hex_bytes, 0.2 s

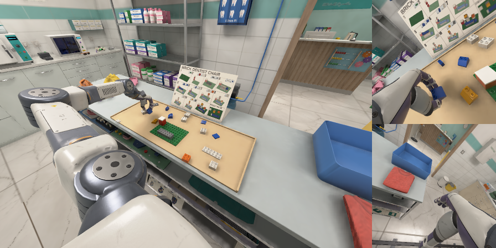R 537 210 -280, 0 100 0, 78 0 62, 96, tips 15 -12 123, 21 106 124, 4 106 125, -13 107 122, -28 104 102. L -247 451 702, 0 100 0, -48 0 -88, 25, tips 16 -27 124, 23 -68 125, 5 -67 125, -10 -40 60, -21 -39 54. Base. Head 52 39. Camera 518, 0 63 78, 100 0 0

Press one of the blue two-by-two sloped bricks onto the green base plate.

80080080080080080000080080080080080080080080080080080080080080080081680D7BB800800800E388008008008008008008008008008008008007FD7FF7F1800800800800800
